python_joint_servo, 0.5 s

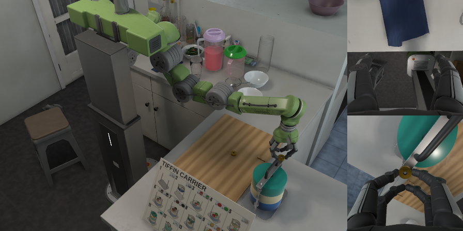R joints 84 39 48 23 125 142 -88, 144 -769 204, 0 0 -100, -63 78 0, 22, tips 19 -18 147, 18 19 147, -18 6 142, -18 -6 142. L joints 10 -25 88 54 71 -161 151, 459 263 151, 0 0 -100, 0 -100 0, 126, tips 18 74 147, 18 -74 147, -18 -74 147, -18 74 147. Torso joints 705. Base. Camera -818 -1088 1253, 54 52 -66, 66 -75 -5
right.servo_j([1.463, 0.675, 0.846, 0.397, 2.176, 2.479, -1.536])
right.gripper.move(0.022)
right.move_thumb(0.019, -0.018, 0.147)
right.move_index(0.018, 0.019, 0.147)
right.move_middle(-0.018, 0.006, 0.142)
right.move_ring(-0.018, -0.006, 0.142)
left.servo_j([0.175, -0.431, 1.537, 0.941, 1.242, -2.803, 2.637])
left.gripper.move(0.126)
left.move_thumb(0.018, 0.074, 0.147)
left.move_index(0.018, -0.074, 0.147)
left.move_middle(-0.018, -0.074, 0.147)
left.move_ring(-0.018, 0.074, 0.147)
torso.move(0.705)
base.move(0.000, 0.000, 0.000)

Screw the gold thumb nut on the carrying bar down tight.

right.servo_j([1.465, 0.847, 0.482, 0.631, 2.104, 2.563, -0.393])
right.gripper.move(0.007)
right.move_thumb(0.019, -0.004, 0.142)
right.move_index(0.018, 0.001, 0.140)
right.move_middle(-0.018, 0.001, 0.140)
right.move_ring(-0.018, -0.001, 0.140)
left.servo_j([0.175, -0.432, 1.538, 0.942, 1.242, -2.804, 2.637])
